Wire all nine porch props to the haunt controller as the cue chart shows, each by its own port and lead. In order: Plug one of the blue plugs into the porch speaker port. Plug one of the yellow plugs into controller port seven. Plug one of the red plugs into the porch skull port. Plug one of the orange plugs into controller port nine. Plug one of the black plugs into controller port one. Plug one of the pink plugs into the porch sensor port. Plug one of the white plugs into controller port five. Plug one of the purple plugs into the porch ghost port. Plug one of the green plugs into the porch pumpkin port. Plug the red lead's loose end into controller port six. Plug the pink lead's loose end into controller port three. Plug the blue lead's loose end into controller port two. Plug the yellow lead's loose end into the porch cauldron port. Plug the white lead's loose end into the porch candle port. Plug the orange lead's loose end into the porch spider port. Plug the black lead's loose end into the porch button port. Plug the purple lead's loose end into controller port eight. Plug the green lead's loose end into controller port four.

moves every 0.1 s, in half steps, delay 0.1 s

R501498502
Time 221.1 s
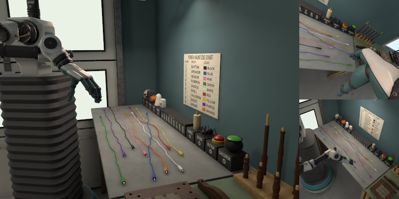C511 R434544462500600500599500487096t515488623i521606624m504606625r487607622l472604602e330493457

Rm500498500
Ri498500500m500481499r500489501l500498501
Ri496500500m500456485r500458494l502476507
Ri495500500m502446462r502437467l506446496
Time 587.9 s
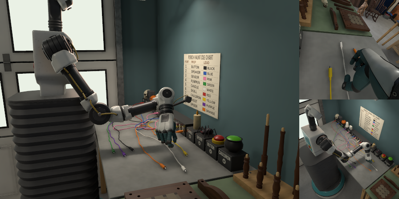C511 R521598475523597495467503406020t516522606i517571608m507543574r490540566l479539559e442566499

R552512518496532500500
R540508513497524499500
R523504507498514501500
R508498505500506500500
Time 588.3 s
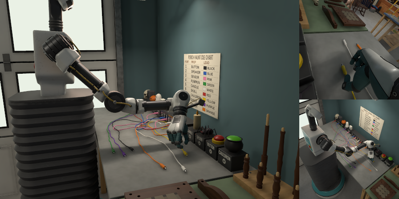C511 R533602478520597487446500416020t516522606i517571608m507543574r490540566l479539559e457554506

hold
hold
hold
R497508490
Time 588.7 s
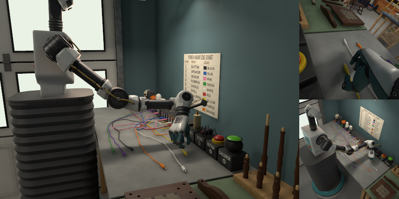C511 R535602479520597487444500417020t516522606i517571608m507543574r490540566l479539559e459551507

R494520483
R493526481500502500500
R496524489
R495522496
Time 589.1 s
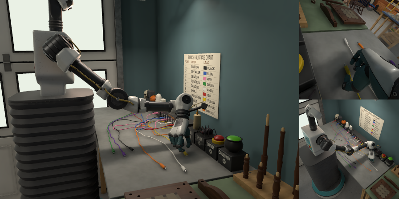C511 R534606476520597487444500417020t516522606i517571608m507543574r490540566l479539559e459552506

R497520499
R497516502
R498510501
R497506502
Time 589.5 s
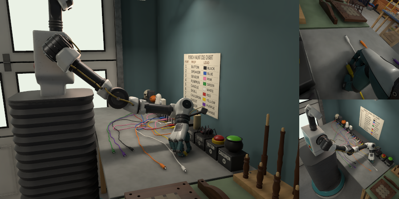C511 R534610475520597487443500418020t516522606i517571608m507543574r490540566l479539559e460551506

hold
Rt501500500
Ri500501500
Rt501500501
Rt501504501i501496501
Ri500496501
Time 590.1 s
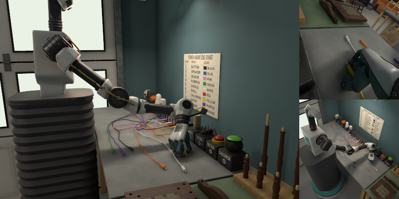C511 R534611476520597487443500418020t517523606i517571607m507543574r490540566l479539559e460551506

Ri500496501
Rt500503500i500495500
hold
Rt500498500i501495500
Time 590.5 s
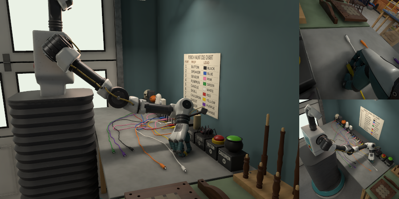C511 R534610476520597487443501417014t517526606i517566607m507543574r490540566l479539559e460551506

Ri500496501
Ri500496501
Ri500496501
Ri501496501
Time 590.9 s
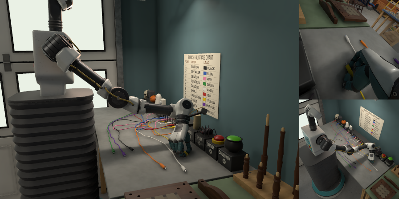C511 R534611475520597487443500418013t517524606i518561607m507543574r490540566l479539559e460551506

Ri501495501
Ri500495501
Ri500495500
Ri500495500
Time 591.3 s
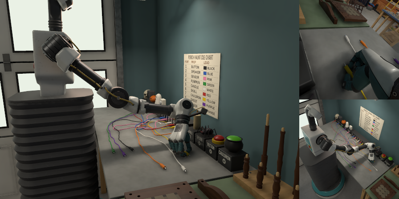C511 R534611475520597486443500418011t517524606i519556608m507543574r490540566l479539559e460551506

Rt500504500i501496498r500500499
Rt501515496i503489492m500500498r500500497l500501498
Rt502523491i504482486m500500497
Rt502523490i504482485m500500497r500500497l501500497
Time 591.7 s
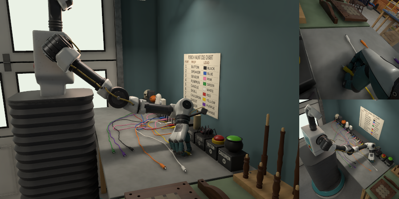C511 R534611476520597487443501417004t518528605i520551606m507543573r490540565l479539559e460551506

R495496499t502522489i505478483m500500497r500500497l501500498
R495490499t503521488m500500497l501500498
R495480499i506477481m500500497r500500497l500500498
R495472499i506476479m500500497l500500498
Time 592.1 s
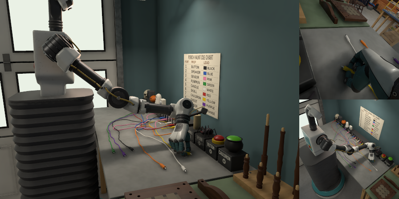C511 R534610476520597487443501418000t517533606i519553608m507543569r491540562l479539556e460551506

R497460499t502516489i505478483m500500497r499500497l500500498
R498454501t501512492i504482486m500500497r499501497l500501498
R498452501t501507494i503485489m500500497l500501498
R497458502t501506495r500501498l500501498
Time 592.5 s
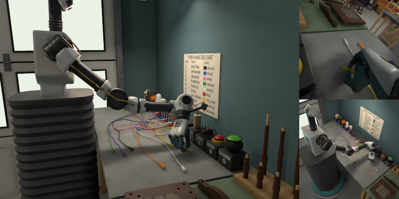C511 R534604475520597487443500418000t517534607i519553609m507544565r490540558l479540553e459552505

R497470502m500501498r500501499
hold
hold
R498496501m500501500r500502499l500501500
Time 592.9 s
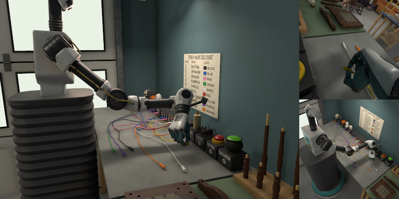C511 R534599476520597487443500418000t517534607i519553609m507544563r490541556l478541551e459552505

hold
hold
R491496493504488500500t501505495i502487491
R486494485512476500500t501503496i502489492
R480492479514466501500t501502497i502490493
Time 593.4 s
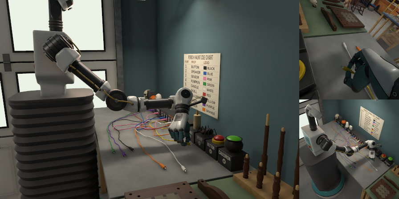C511 R534599475520597488445501416001t517533607i519553609m507545562r490543556l478542551e458553504

R482490478516464500500t500501497
R483494482514468501500t500501498
R486494485512474500500i502491494
R491496493507484500500
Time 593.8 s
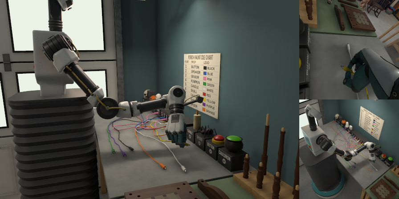C511 R530598471520598504467511406002t518532606i519552608m507545562r490543556l478542551e450560495

Rt500501498i502492495
R498496501
hold
hold
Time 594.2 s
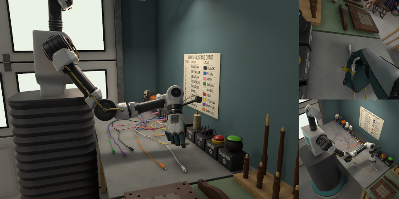C511 R530598471520598507472513405003t517531606i523552608m507545562r490543556l478542551e448562492

hold
Rt501502499 B500497500
B500488500
B500475499
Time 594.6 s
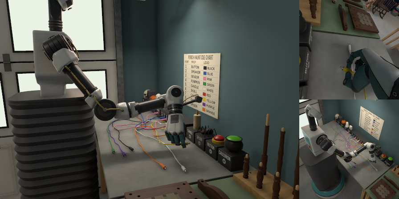C511 R530598470520598507472513405003t517531606i523551608m507545562r490543556l478542551e448562492

B499464499
B499457499
B500453499
B500453499
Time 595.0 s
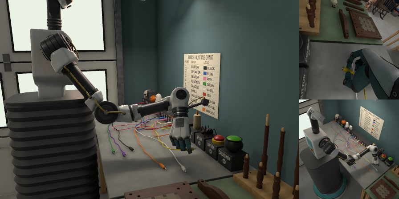C511 R534598455520598507472513405003t517531606i523551608m507545562r490543556l478542551e451562479

B500459499
B499468499
Rt502502498 B499479499
hold
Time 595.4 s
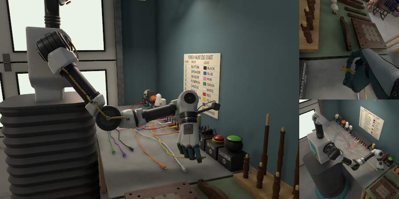C511 R539598438520598508471513405003t517531606i523551608m507545562r490543556l478542551e456562462

hold
hold
hold
hold
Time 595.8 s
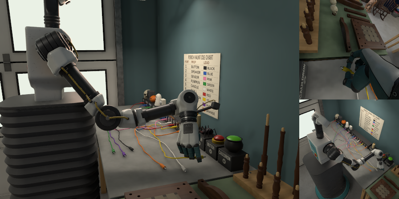C511 R539598439520598507471513405003t518531606i523552608m507545562r490543556l478542551e456562460

hold
hold
hold
hold
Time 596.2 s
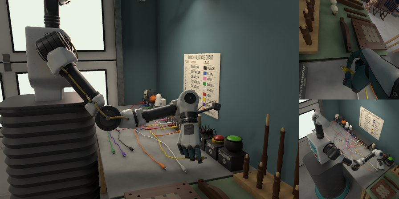C511 R539598437520598507471513405003t518531606i523552608m507545562r490543556l478542551e457562460

hold
hold
R501498502502490499500
R504500502503478498500
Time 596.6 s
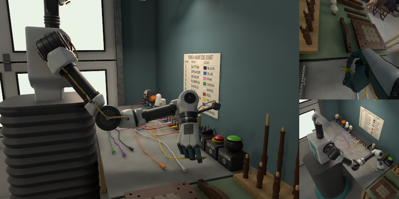C511 R539598438520598507472513405003t518531606i523552608m507545562r490543556l478542551e457562460

R505502504505470497500
R505504504504466495500
R508504505504464495500
R508506505504464495500
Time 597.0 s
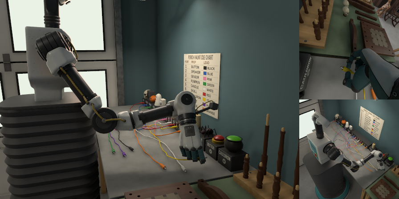C511 R540599439520597514491516402003t518531606i523552608m507545562r490543556l478542551e454563457

R509504507505464497500
R508504505505464497500
R515508505504466495500
R519516508504470495500
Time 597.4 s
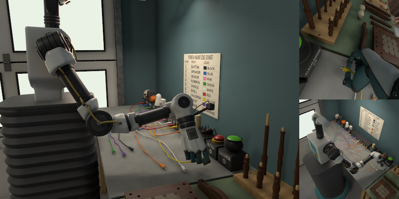C511 R542601440518596521513519403003t518531606i523552608m507545562r490543556l478542551e450565453

R522520510503480498500
R521518508502490499500
R513512506
hold
